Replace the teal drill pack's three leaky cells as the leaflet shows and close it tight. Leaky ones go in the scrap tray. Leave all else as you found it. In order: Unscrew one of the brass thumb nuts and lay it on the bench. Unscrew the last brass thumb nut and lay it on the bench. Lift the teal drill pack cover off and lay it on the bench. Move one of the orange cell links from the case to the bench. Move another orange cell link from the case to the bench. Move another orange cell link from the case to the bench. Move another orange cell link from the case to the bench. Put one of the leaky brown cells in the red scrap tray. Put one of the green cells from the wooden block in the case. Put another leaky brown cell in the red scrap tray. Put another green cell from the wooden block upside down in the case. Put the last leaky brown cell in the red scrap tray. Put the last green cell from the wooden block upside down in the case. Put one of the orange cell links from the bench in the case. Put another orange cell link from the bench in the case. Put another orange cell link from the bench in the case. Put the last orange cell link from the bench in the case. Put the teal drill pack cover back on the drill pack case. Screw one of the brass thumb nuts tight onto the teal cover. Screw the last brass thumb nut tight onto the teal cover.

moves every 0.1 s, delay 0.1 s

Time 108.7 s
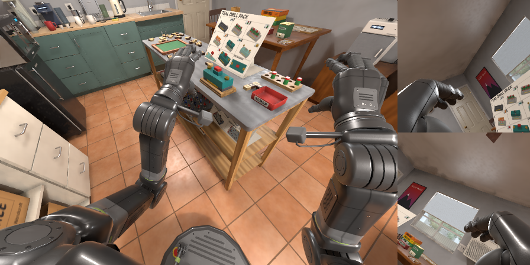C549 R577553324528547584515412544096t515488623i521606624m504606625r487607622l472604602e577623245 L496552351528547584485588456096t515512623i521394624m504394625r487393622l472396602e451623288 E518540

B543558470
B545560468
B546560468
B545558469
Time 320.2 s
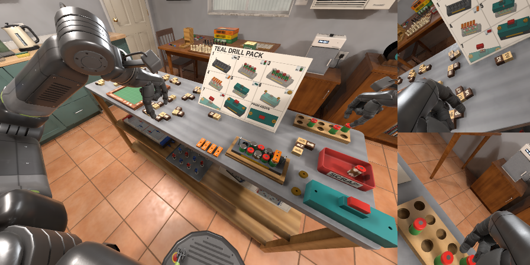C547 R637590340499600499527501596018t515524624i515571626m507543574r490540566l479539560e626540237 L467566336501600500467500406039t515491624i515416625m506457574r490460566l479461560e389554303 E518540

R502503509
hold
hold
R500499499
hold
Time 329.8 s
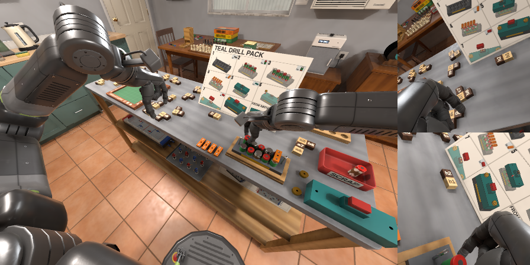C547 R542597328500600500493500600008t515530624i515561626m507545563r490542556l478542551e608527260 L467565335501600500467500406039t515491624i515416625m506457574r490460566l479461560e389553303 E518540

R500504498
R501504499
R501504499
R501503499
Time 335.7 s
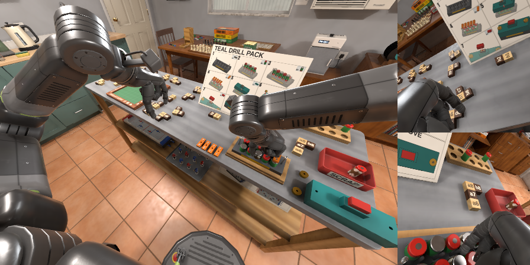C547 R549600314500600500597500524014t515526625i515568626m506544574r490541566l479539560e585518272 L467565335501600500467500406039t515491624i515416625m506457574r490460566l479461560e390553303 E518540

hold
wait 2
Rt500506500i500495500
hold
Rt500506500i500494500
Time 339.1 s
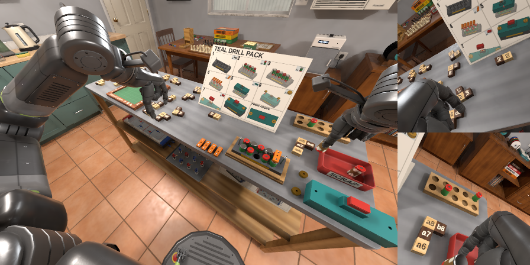C547 R593580307499600499577501564008t515532624i515563625m507545563r490542556l478541551e621520232 L467565336501600500467500406039t515491624i515416625m506457574r490460566l479461560e389553303 E518540

R555517491501484499500
R548517492500487500500e518538461
R541517493500490500500e512534471
R529513495500493500500
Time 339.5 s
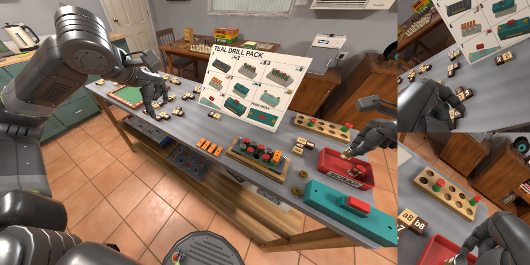C547 R614588304500600500562500578008t515532624i515563625m507545563r490542556l478541551e631537212 L467565336501600500467500406039t515491624i515416625m506457574r490460566l479461560e389554303 E518540

R519509497
R509504498
hold
R500499499
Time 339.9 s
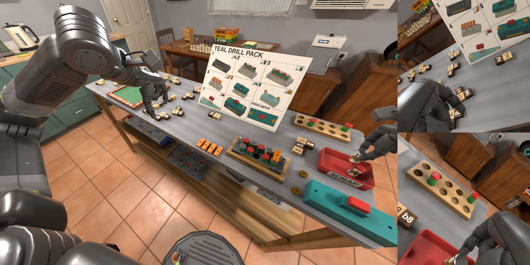C547 R619591303500600500559500580008t515532624i515563625m507545563r490542556l478541551e632540208 L467565336501600500467500406039t515491624i515416625m506457574r490460566l479461560e389553303 E518540

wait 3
R499498500500499500500
R498498500
hold
hold
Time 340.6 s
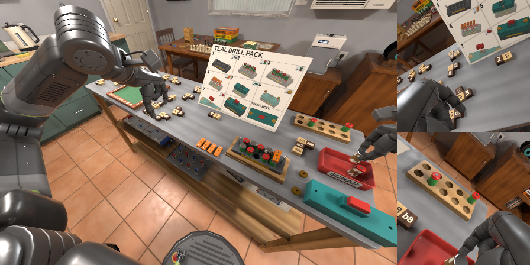C547 R619591303500600500559500581008t515532624i515563625m507545563r490542556l478541551e632540208 L467565336501600500467500406039t515491624i515416625m506457574r490460566l479461560e389553303 E518540

hold
R499505499
R500511499
R500517499
R500518499
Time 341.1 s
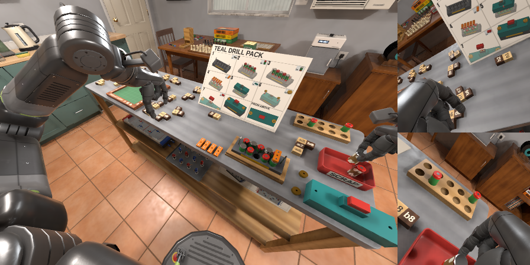C547 R619593303500600500559500581008t515532624i515563625m507545563r490542556l478541551e632541208 L467565336501600500467500406039t515491624i515416625m506457574r490460566l479461560e389553303 E518540

R500519499
R500519499
R500517499e502510501
R499513499
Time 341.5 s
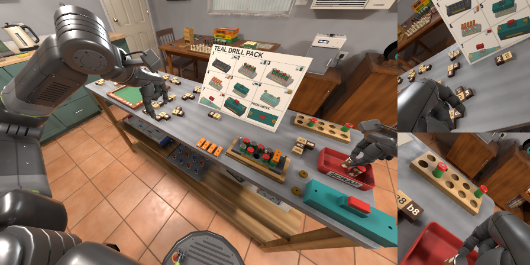C547 R619600303500600500559501581008t515532624i515563625m507545563r490542556l478541551e632543209 L467565336501600500467500406039t515491624i515416625m506457574r490460566l479461560e389553303 E518540

R499507500
R499502500
hold
hold
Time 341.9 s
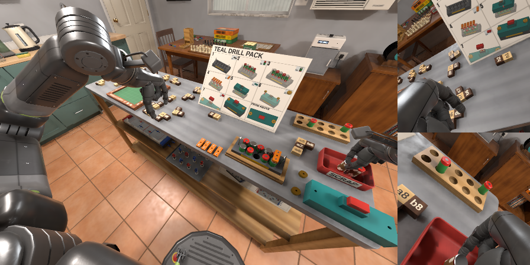C547 R619604303500600500559500581008t515532624i515563625m507545563r490542556l478541551e633546209 L467566336501600500467500406039t515491624i515416625m506457574r490460566l479461560e389554303 E518540

hold
Rt501512496i502488496
Rt501504499i501496499
Rt500499500i500501500
Rt500499500i500501500
Rt500498500i500502500
Rt500498500i500502500
Rt500494500i500505500m500499502r500499501l500499501
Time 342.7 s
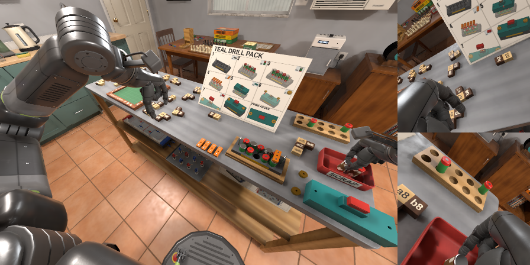C547 R619604303500600500559500581011t515529625i515565625m507545563r490542556l478541551e633546209 L467566336501600500467500406039t515491624i515416625m506457574r490460566l479461560e389554303 E518540

Rm500499505r501497503l501498503
Rm500498507r500498506l501498505
Rm499499507
Rm499500506r500500503
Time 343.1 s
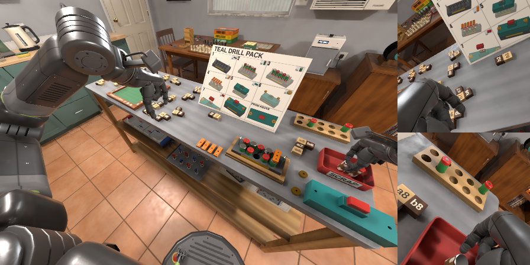C547 R619604303500600500559500581018t515524625i515570625m507543569r490540561l479539555e633546209 L467566336501600500467500406039t515491624i515416625m506457574r490460566l479461560e389554303 E518540

Rr500500502l500500502
R500498499r500500502
Rr500500502l500500502
R500497499m500500501r500500502
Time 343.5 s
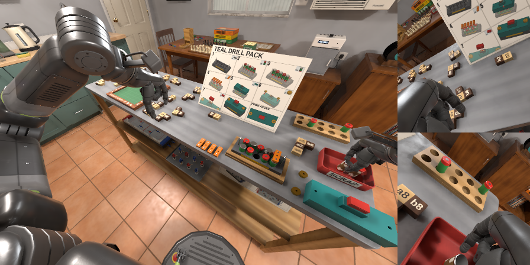C547 R619604303500600500559500581019t515523625i515571625m506543573r490540564l478539557e633546209 L467566336501600500467500406039t515491624i515416625m506457574r490460566l479461560e389554303 E518540

R499497500r500500502l500500502
R499495500
R499489500
R500482499l501500500
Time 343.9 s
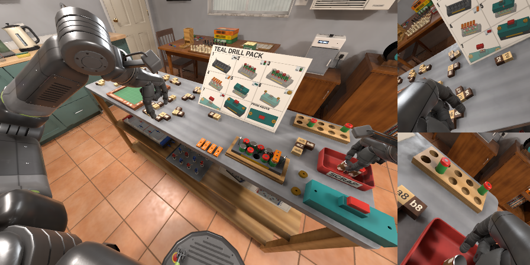C547 R619603303500600500559500581019t515523625i515571625m506543574r490540566l478539560e633545209 L467566336501600500467500406039t515491624i515416625m506457574r490460566l479461560e389554303 E518540

R500474501
R500469504500499499500
R500468516500497500500
R501471528500495500500e495481522
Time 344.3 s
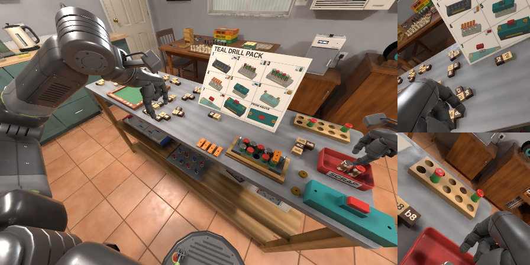C547 R619592305500600500558500582019t515523625i515571625m506543574r490540566l479539559e632543211 L467566336501600500467500406039t515491624i515416625m506457574r490460566l479461560e389554303 E518540

R501479542500493500500
R502486552500492499500
R502493559500491500500
R502498560501491500500e485492549
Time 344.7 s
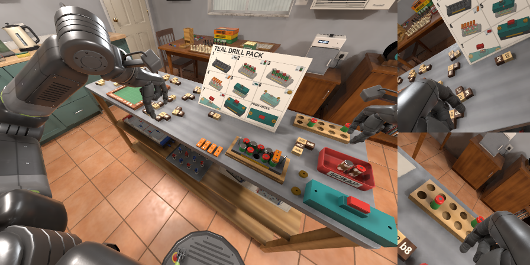C547 R620586323500600499549501587019t515523625i515571625m506543574r490540566l479539559e629536226 L467565336501600500467500405039t515491624i515416625m506457574r490460566l479461560e389554303 E518540

R502503559501491500500e482496551
R503506558501492500500
R503509552501493500500
R502510544501495500500
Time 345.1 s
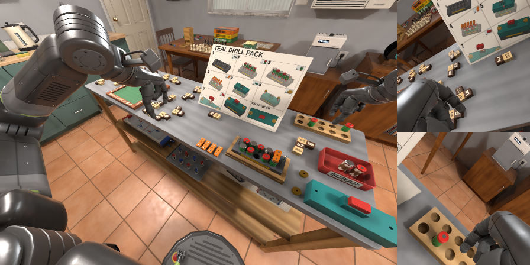C547 R621587343499600499541501591019t515523625i515571625m506543574r490540566l479539559e624535240 L467565335501600500467500406039t515491624i515416625m506457574r490460566l479461560e389553303 E518540

R501509531501496499500
R501506521
R501503510
R501501503501500500500
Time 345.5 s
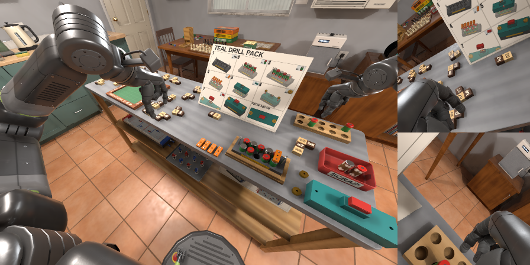C547 R622591354500600499536501593019t515523625i515571625m506543574r490540566l479539559e618538252 L467565335501600500467500406039t515491624i515416625m506457574r490460566l479461560e389553302 E518540

hold
hold
hold
hold
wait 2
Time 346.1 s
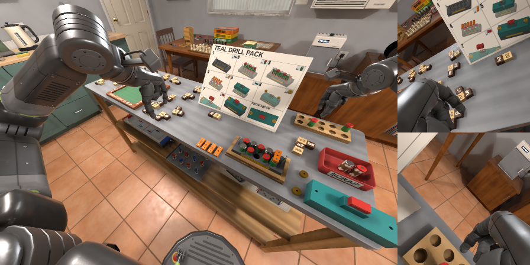C547 R622591355500600500536500593019t515523625i515571625m506543574r490540566l479539559e618539253 L467565335501600500467500406039t515491624i515416625m506457574r490460566l479461560e389553303 E518540

hold
R500507498
R500515497
R499524497e502508499
R499526498e501508500
R499524499e500508502
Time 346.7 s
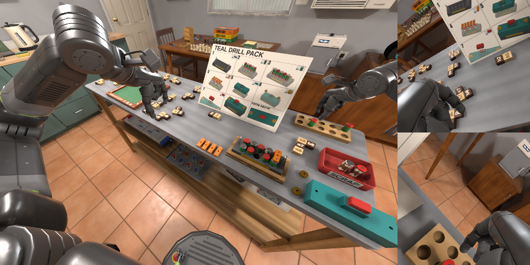C547 R622596354500600500536500593019t515523625i515571625m506543574r490540566l479539559e618541253 L467565335501600500467500406039t515491624i515416625m506457574r490460566l479461560e389553303 E518540

R499520499e500508502
R500511499
R500504499
hold
